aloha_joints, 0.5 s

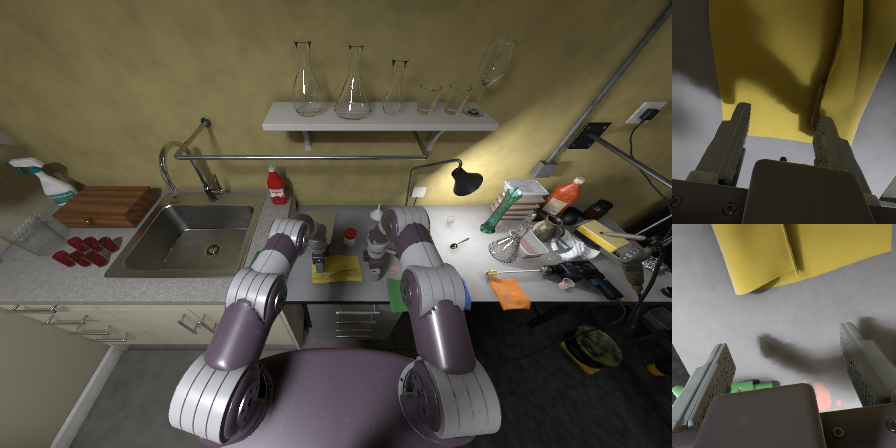R joints -4 69 9 75 0 27 -87, 524 -157 852, 0 0 -100, 100 1 0, 91. L joints -14 78 5 61 0 36 -75, 554 69 840, 0 0 -100, -100 -2 0, 56. Torso joints 824. Base. Head 0 48. Camera 23 -1 1698, 67 0 -75, 0 -100 0
[-0.238, 1.370, 0.082, 1.062, 0.002, 0.622, -1.313, 0.59, -0.069, 1.202, 0.162, 1.313, 0.004, 0.464, -1.514, 0.97, 0.824, 0.000, 0.000, 0.000, -0.002, 0.838]

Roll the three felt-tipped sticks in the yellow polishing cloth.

[-0.249, 1.317, 0.090, 1.100, 0.004, 0.636, -1.047, 0.74, -0.066, 1.241, 0.136, 1.251, 0.004, 0.513, -1.517, 0.97, 0.824, 0.000, 0.000, 0.000, -0.003, 0.838]
